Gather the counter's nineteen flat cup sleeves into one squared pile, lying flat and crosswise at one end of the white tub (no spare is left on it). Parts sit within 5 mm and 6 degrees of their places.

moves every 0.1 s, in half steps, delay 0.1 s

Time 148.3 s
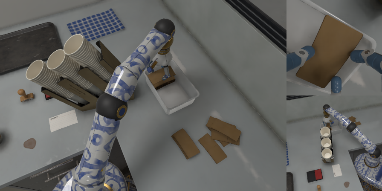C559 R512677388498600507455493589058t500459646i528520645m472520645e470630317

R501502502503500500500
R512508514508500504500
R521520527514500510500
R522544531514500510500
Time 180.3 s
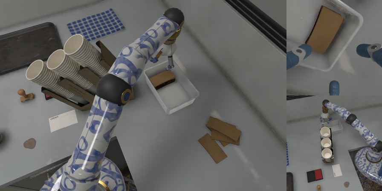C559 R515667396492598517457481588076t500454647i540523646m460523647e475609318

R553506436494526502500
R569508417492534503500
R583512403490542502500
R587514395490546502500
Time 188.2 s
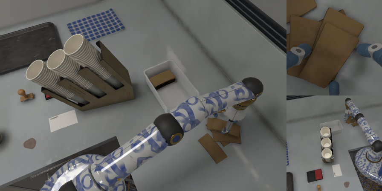C559 R584702333498600494535506593079t500453647i541523647m459524647e512637300

R500500500500500500500
hold
R500500500
hold
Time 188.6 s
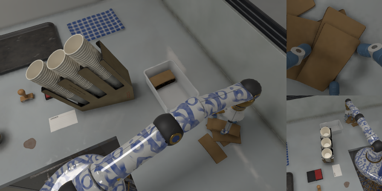C559 R584703333498600494535506593079t500453647i541523647m459524647e512637300

Rt500502500i498499500m501499500
R500500500t500507500i494497500m506496500
Rt500512500i489494500m510494500
Rt500503499i496498499m504498499
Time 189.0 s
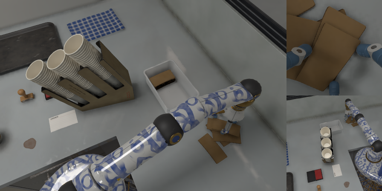C559 R584703333498600494535506593072t500456647i538522647m462522647e512637300

R500502500t500504498i494496498m507496498
Rt500504498i495497498m507495498
Rt500505499i494496499
Rt500506499i494496499m506494499
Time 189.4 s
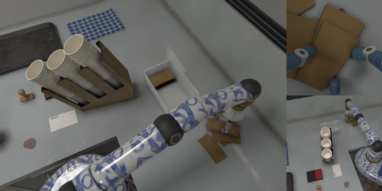C559 R584703333498600494535506593062t500459646i531520646m468521646e512637300

Rt500507498i494495498m507494498
Rt500509498i494494498m507494498
hold
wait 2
R500478500502500499500
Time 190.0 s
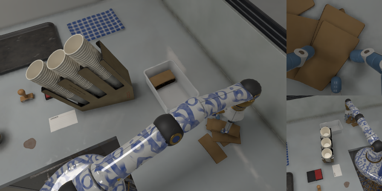C559 R584703333498600494535506593058t500458646i528519645m472520645e512637300

R498454504502500496500
R483426514504494495500
R467408526504488495500
R444400542505482497500
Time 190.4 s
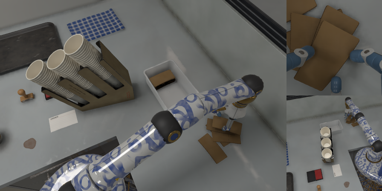C559 R582692335501600496533503594058t500458646i528519645m472520645e507626301

R426408555504476499500
R408440567504470502500
R396472578502466503500e426446530
R392492583502464503500e429460531
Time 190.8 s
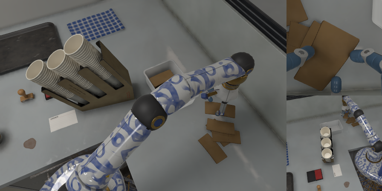C559 R566677347502600500515499599057t500458646i528519645m472520645e493610306

R391498584502464503500e435470526
R389502583503464505500e442476521
R391502581503464505500
R391500581504464502500
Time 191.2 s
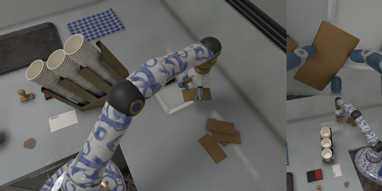C559 R543676365500600503488497599057t500458646i528519645m472520645e480604311

R392500583504464502500
R398500577504468502500
R411502568504470502500
R434500552504478502500
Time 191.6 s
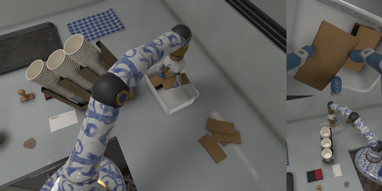C559 R521677382498600505465495593057t500458646i528519645m472520645e471604315

R454500535502484503500
R475500517501492502500
hold
hold
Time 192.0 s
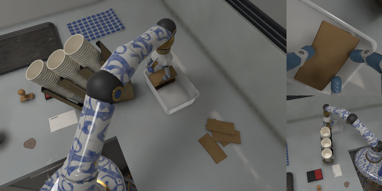C559 R512677388497600506455494589057t500458646i528519645m472520645e469605317

hold
R509516520511500505500
R514532537519500509500
R511554536516500508500
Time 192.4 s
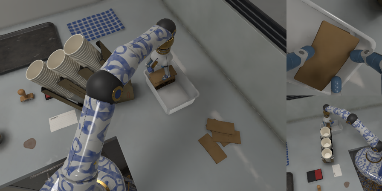C559 R513679391495599510456488589057t500458646i528519645m472520645e472607317

R502566523
R496556512
R497536507
R500516503503500500500
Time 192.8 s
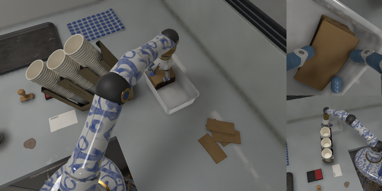C559 R514690395492599515456483588057t500458646i528519645m472520645e474612320

hold
hold
hold
Rt500508499i498495499m502495499
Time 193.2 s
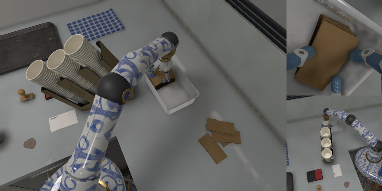C559 R513692396492598516456482588057t500458646i528519645m472520645e474612320

R499500498t500503499i503499500m497498500
Rt500498500i510502501m490502501
Rt500496500i512504501m488503501
Ri510504501m490503501
Ri505502501m495502501
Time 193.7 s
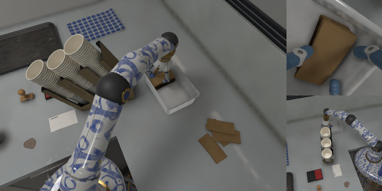C559 R513692395492598516456482588073t500455646i538522646m462522646e474611320

hold
hold
Rm501500500
Ri499500500m501500500
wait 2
R504480499
R510456498500502500500
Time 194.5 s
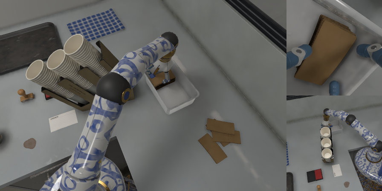C559 R514690395492598516456482588076t500454646i540523647m460523647e474611319

R515426490500506500500
R519410479498516501500e497478485
R535432466495542503500
R549468458493568507500
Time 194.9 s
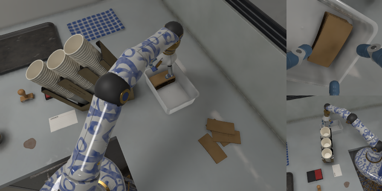C559 R518675391493598516470483594076t500454646i540523647m460523647e474607316

R558492454491582509500
R559498451493586507500
R557502453495586506500
R557502453495586506500
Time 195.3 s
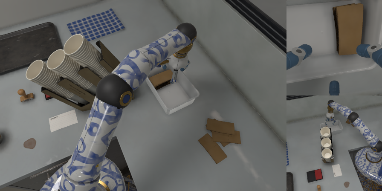C559 R530674382496599514530487595076t500454646i540523647m460523647e477606314

R558502454496586508500
R558502454496586508500
R558502454496586505500
R558502454496584505500
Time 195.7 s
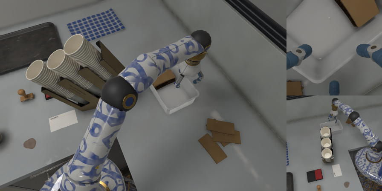C559 R543675372499599513580493559076t500454646i540523647m460523647e480607313

R557502455498584504500
R558502454498586504500e517514500
R557502453501586504500e517514500
R555502454501586504500
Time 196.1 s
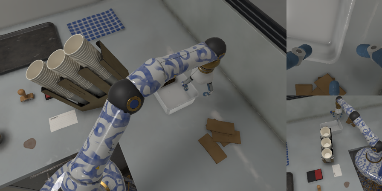C559 R555675362502599511600498502076t500454646i540523647m460523647e484610312

R558502454501586502500
R558502454501586502500
R558502454502586503500
R558502454504586502500
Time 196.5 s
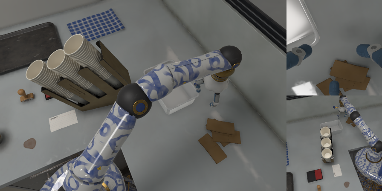C559 R567676353506599509582501443076t500454646i540523647m460523647e491613310

R558508454504584502500
R557514455504586502500
R558524454506586501500
R558534454507584500500
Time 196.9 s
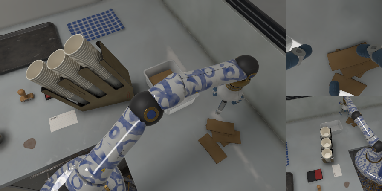C559 R579679343509599508533505406076t500454646i540523647m460523647e498619307

R553540458507578500500
R547540462506570501500
R535534473504554499500
R523524481502536499500
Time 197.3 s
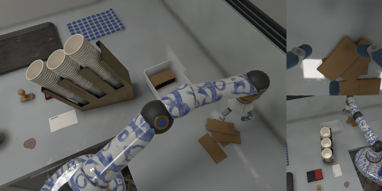C559 R589687335511599507484509402076t500454646i540523647m460523647e505626304

R512510489502518499500
hold
hold
hold
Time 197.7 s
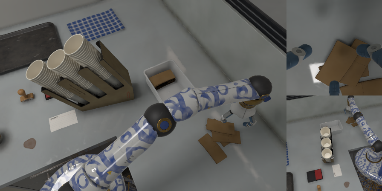C559 R591688334512599507476509403076t500454646i540523647m460523647e506627304

hold
hold
R484516492496500505500t500496501i504502500m496502500
R466536480492500510500
R453552472489500515500t500497500e477500526
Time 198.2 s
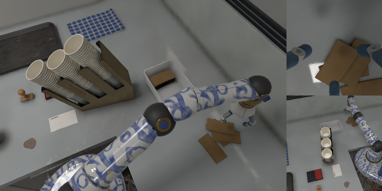C559 R589691333510599505476507403080t500452647i541524647m458524647e504626306

R451556468487498516500e481508525
R468552479491498511500
R485540489496500505500
R495522496
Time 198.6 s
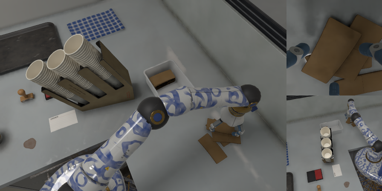C559 R580702327501600499476499403084t500450647i543525647m457525647e501628309

hold
hold
R500500500
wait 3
R500500500
hold
hold
Rt500506500i495497500m505497500
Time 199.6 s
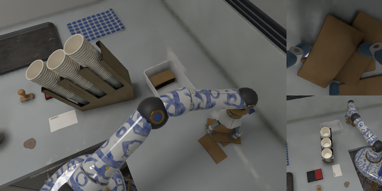C559 R580704327501600498476499403084t500450647i543525647m456525647e501628310

R498500501t500511500i490495500m509494500
Rt500512500i490494500m510494500
R500500500t500501500i498499500m502499500
Rt500505499i494496498m507496498
